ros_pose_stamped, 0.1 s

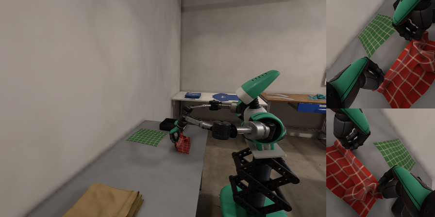R 621 -84 67, -17 -5 -98, 94 29 -18, 0, tips 14 46 122, 17 59 126, 4 51 124, -13 49 122, -28 51 109. L 624 82 66, -17 6 -98, -94 28 18, 0, tips 15 -46 122, 19 -57 125, 4 -53 124, -12 -51 122, -27 -52 110. Base. Camera 447 1224 681, 23 -93 -29, -97 -24 -1
right_pose: {position: {x: 0.6214, y: -0.0842, z: 0.0669}, orientation: {x: -0.590, y: -0.802, z: 0.070, w: 0.057}}
right_gripper: {position: 0.0000}
right_thumb: {thumb_x: 0.0136, thumb_y: 0.0462, thumb_z: 0.1216}
right_index: {index_x: 0.0167, index_y: 0.0590, index_z: 0.1259}
right_middle: {middle_x: 0.0043, middle_y: 0.0511, middle_z: 0.1241}
right_ring: {ring_x: -0.0129, ring_y: 0.0492, ring_z: 0.1217}
right_little: {little_x: -0.0279, little_y: 0.0512, little_z: 0.1092}
left_pose: {position: {x: 0.6242, y: 0.0821, z: 0.0665}, orientation: {x: 0.596, y: -0.798, z: -0.075, w: 0.048}}
left_gripper: {position: 0.0000}
left_thumb: {thumb_x: 0.0152, thumb_y: -0.0460, thumb_z: 0.1218}
left_index: {index_x: 0.0191, index_y: -0.0569, index_z: 0.1254}
left_middle: {middle_x: 0.0042, middle_y: -0.0535, middle_z: 0.1242}
left_ring: {ring_x: -0.0125, ring_y: -0.0505, ring_z: 0.1216}
left_little: {little_x: -0.0275, little_y: -0.0523, little_z: 0.1095}
base: {forward: 0.0000, left: 0.0000, turn_left: 0.000}

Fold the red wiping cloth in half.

right_pose: {position: {x: 0.6404, y: -0.0848, z: 0.0505}, orientation: {x: -0.590, y: -0.801, z: 0.080, w: 0.066}}
right_thumb: {thumb_x: 0.0188, thumb_y: 0.0709, thumb_z: 0.1085}
right_index: {index_x: 0.0195, index_y: 0.0372, index_z: 0.1169}
right_middle: {middle_x: 0.0048, middle_y: 0.0448, middle_z: 0.1207}
right_ring: {ring_x: -0.0129, ring_y: 0.0497, ring_z: 0.1217}
right_little: {little_x: -0.0277, little_y: 0.0517, little_z: 0.1092}
left_pose: {position: {x: 0.6432, y: 0.0816, z: 0.0510}, orientation: {x: 0.595, y: -0.797, z: -0.084, w: 0.058}}
left_thumb: {thumb_x: 0.0196, thumb_y: -0.0704, thumb_z: 0.1086}
left_index: {index_x: 0.0199, index_y: -0.0398, index_z: 0.1177}
left_middle: {middle_x: 0.0044, middle_y: -0.0476, middle_z: 0.1211}
base: {forward: -0.0001, left: 0.0000, turn_left: 0.000}
